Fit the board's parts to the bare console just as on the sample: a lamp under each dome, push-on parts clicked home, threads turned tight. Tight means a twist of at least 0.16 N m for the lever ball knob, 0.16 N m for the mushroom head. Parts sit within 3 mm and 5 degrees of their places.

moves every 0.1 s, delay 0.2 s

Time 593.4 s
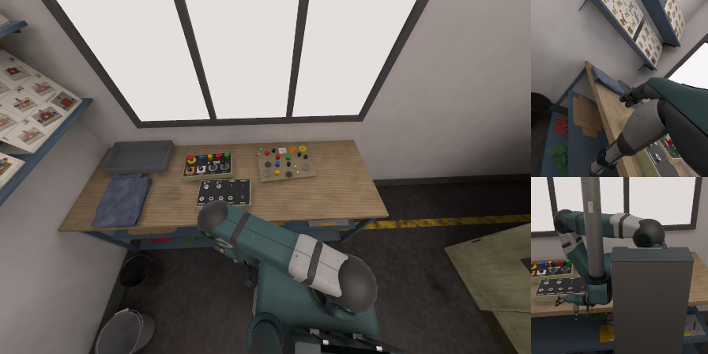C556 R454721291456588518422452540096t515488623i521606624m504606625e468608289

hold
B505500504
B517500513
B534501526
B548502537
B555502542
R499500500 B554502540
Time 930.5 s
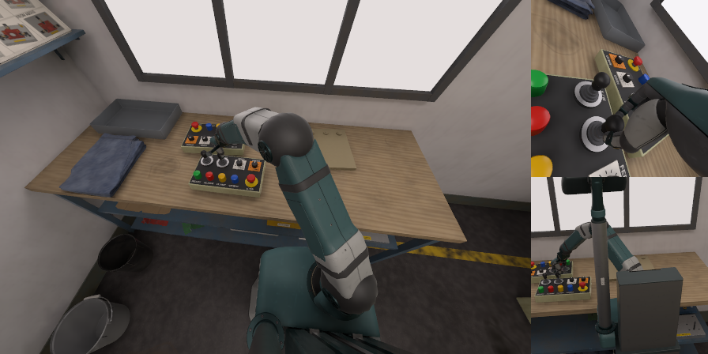C556 R447654387500600500443500582014t515526624i515565625m507544568e509554305

Rm500500497
hold
Rm500501498
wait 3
Rt500507498i501493498m500500501
Rt500496500i500504500m500500502
Rt498495500i502505500m500500503
Rt492497500i507503500m500500503
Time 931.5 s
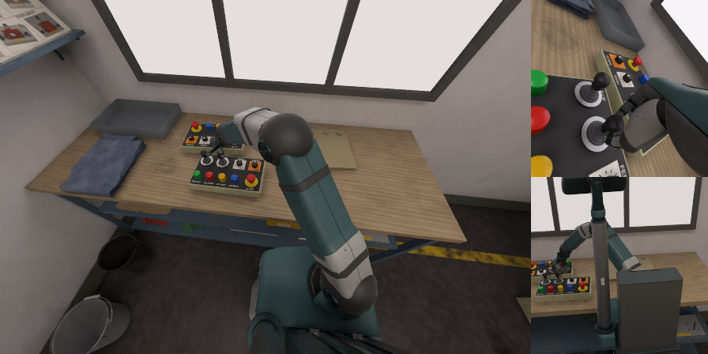C556 R447654387500600500443500582016t515525624i515566625m507545564e509554305

Rt486502500i513498500m500500503
Rt484507500i515493500
Rt489509500i510492500
Rt499510500i502490499m500500501
Rt508513499i495487497
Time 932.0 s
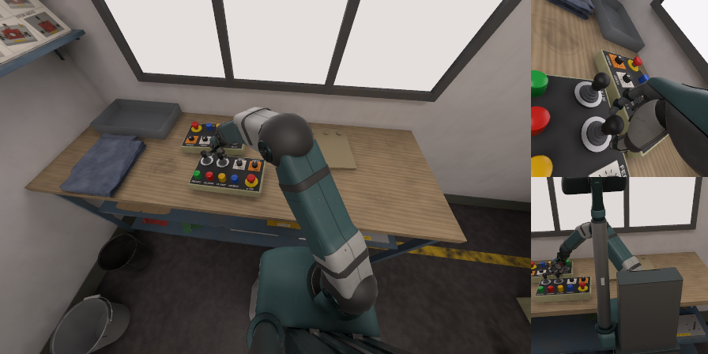C556 R447654387500600500443500582012t498527625i531564625m507545568e509553305

Rt511514499i492486496m500500501
Rt512508500i493489497
Rt512508499i493490496m500500501
Rt512508499
Rt513508498i493490495
Rt515509497i493490495
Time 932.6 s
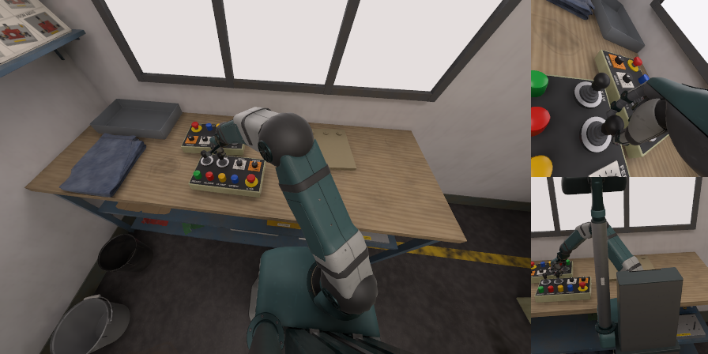C556 R447654387500600500443500582005t501533625i529560626m507545569e509553305

Rt516510497i492490495
Rt517511497i493489496m500500501
Ri494488496
Rt516513497i496488496
Rt512497501i496503500
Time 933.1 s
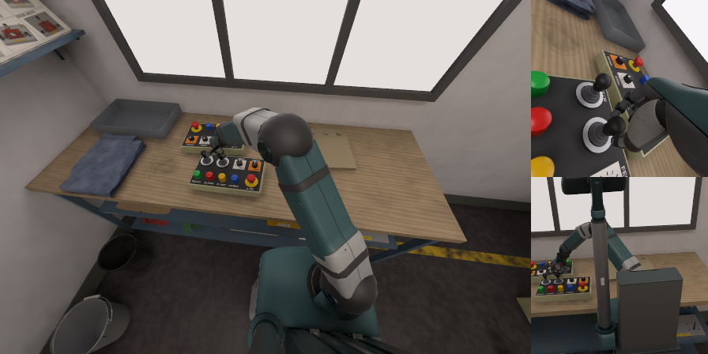C556 R446654387500600500442500582011t503528623i520563625m507545570e509554305

Rt511495501i498505500
Rt508495500i499506500
Rt498498500i504503500
Rt489501500i511499500
Rt484506500i515494500
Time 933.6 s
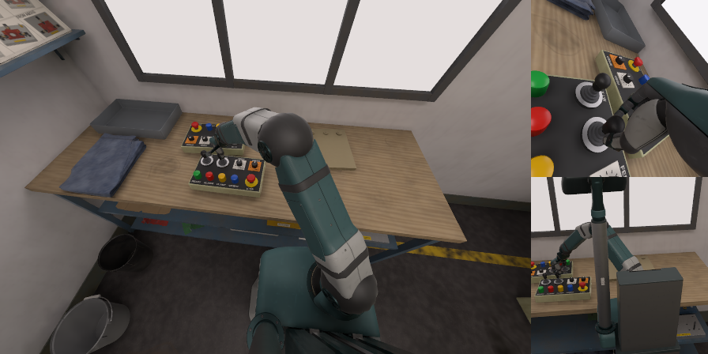C556 R447654387500600500442500582020t514522624i515569625m507545571e509553305

Rt486508500i513492500
Rt495509500i506491500
Rt504512500i497489498
Rt510514499i492486496
Rt512509499
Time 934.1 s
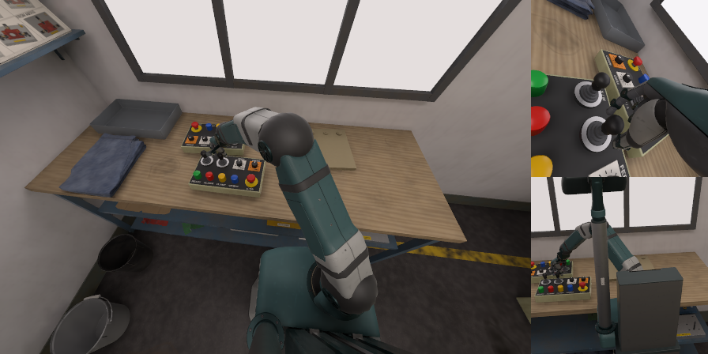C556 R447654387500600500443500582010t498529625i532562626m507545571e509553305

Rt512508499
Rt512508499i493490496
Rt513508499
Rt514508498i492490496
Rt516509497i493490495
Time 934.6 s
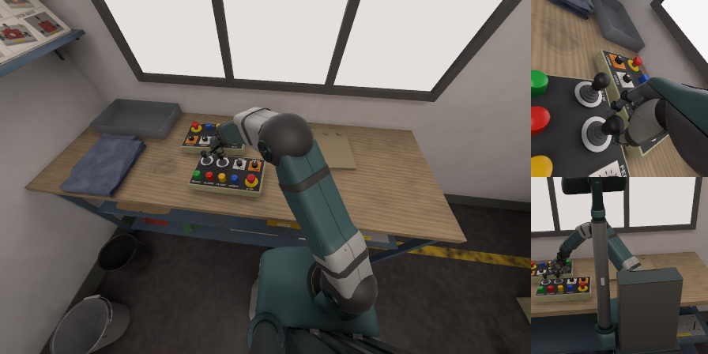C556 R447654387500600500443500582005t501533624i529560625m507545571e509554305

Rt517510497i493490495
Rt518511498i494490496
Rt519512498i495489496
Rt516511498
Rt516505500i497495498
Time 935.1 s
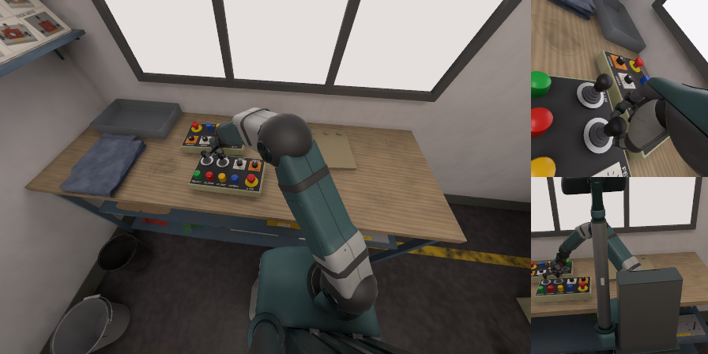C556 R446654386500600500442500581009t500530623i520562625m507545571e509554304

Rt514496501i498503500
Rt513493501i498506500
Rt510495501
hold
hold
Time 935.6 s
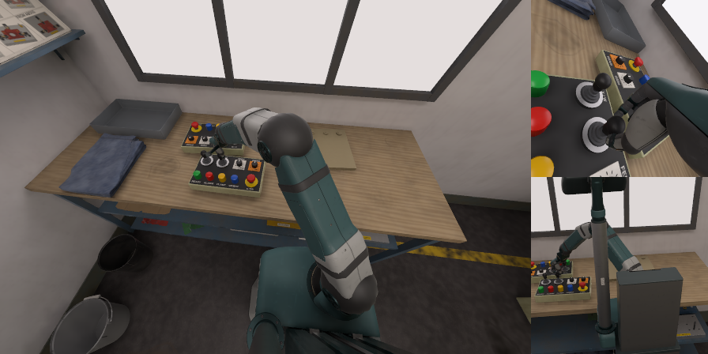C556 R446654387500600500442500582018t514523624i515568625m507545571e509554305

Ri500501500
hold
Rt500501500m500500502
Ri500501500m499499504
Rt500499500i500503500
R500495500t500486500i500515500m499499501
R500488500t500482500i500518500m500499500
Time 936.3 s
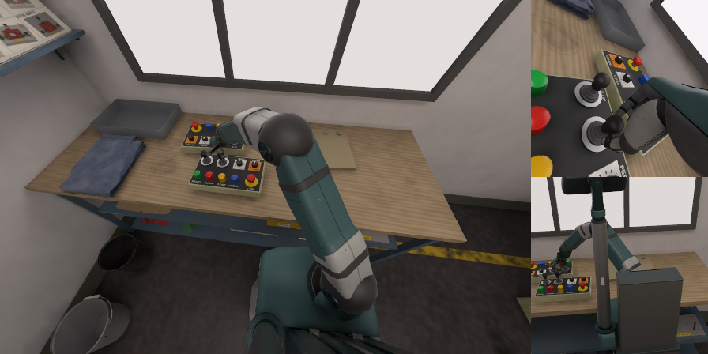C556 R447654387500600500443500582021t516522624i515571625m506544574e509553305

R500478498
R501469495
R504465484500499500500
R508466469500498499500
R511475456499497499500
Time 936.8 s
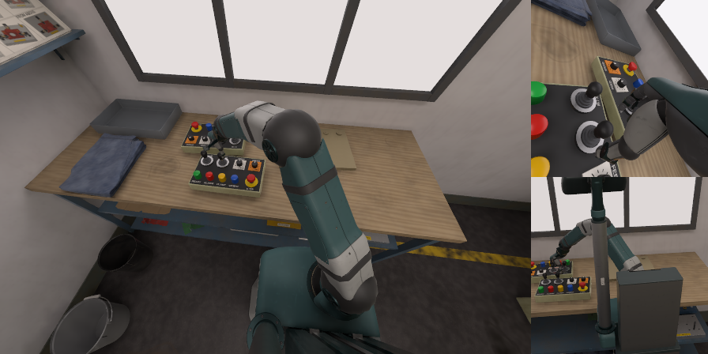C556 R447642384500600500442500582047t516504624i515589625m506543574e512547299

R512485449499496500500
R513493446500496500500
R513496445500495500500
R512497450499495499500
R510497457499496499500
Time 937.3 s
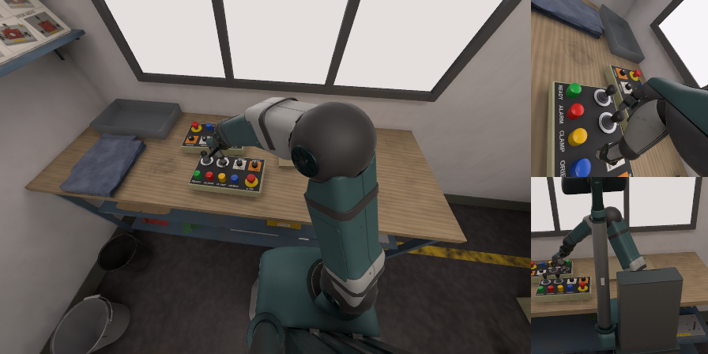C556 R454634359500600501437499577047t516504624i515589625m506543574e522534281

R507498467499497500500
R505499476499498500500
R502499486
hold
hold
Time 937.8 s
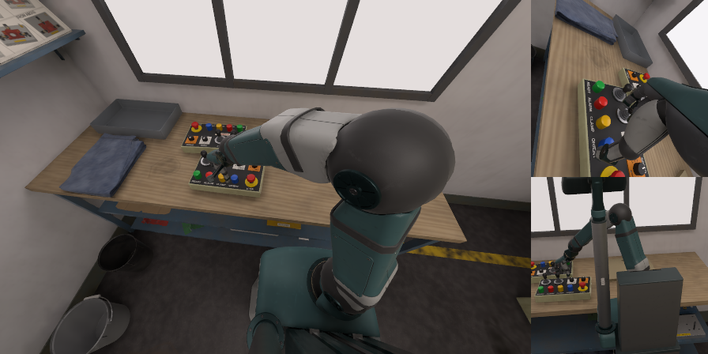C556 R457633344500600500433500574047t516504624i515589625m506543574e528529272

hold
hold
hold
hold
hold
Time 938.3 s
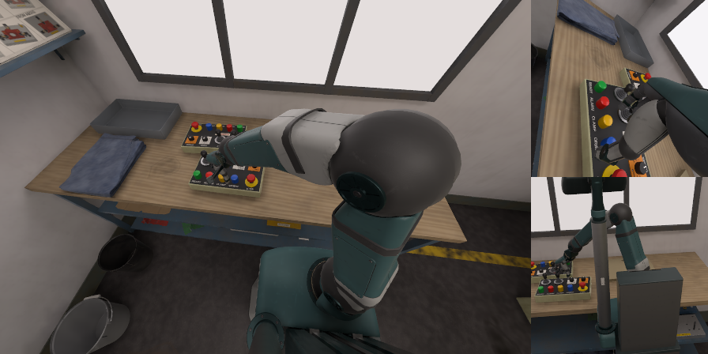C556 R457633343500600500433500574047t516504624i515589625m506543574e528529272

hold
hold
hold
hold
hold
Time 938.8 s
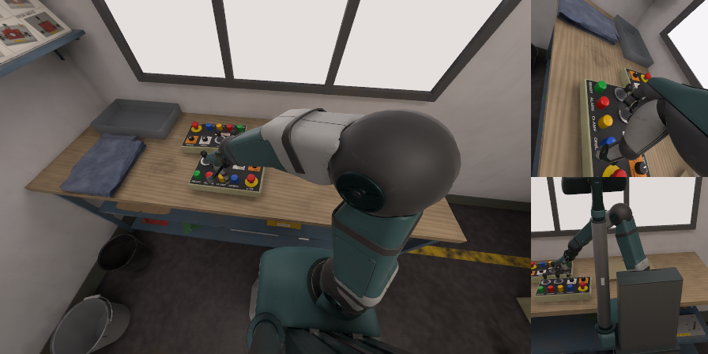C556 R457633343500600500433500574047t516504624i515589625m506543574e528529272

done
